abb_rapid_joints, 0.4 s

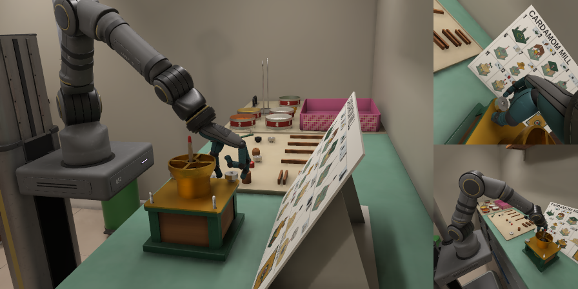R joints 46 23 23 104 20 22 -43, 523 -166 917, 0 1 -100, 100 -2 0, 24, tips 13 14 104, 13 64 105, 6 36 63. Torso joints 510. Base. Camera 710 -876 1203, -28 92 -29, 96 27 -6
MoveAbsJ [45.7,23.3,22.6,104.3,19.8,21.6,-42.7], vmax, fine, tool0;
g_MoveTo 24.0;
Set_thumb [12.6,13.8,104.4];
Set_index [12.9,64.4,105.1];
Set_middle [5.6,36.3,62.6];
Set_torso [510.0];
Set_base [0.0,0.0,0.0];

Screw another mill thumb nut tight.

MoveAbsJ [43.3,24.0,21.2,102.7,18.5,22.0,-40.4], vmax, fine, tool0;
g_MoveTo 23.8;
Set_thumb [12.9,13.7,104.4];
Set_index [13.0,64.8,105.1];
Set_middle [5.6,36.4,62.7];
Set_base [0.0,0.1,0.0];
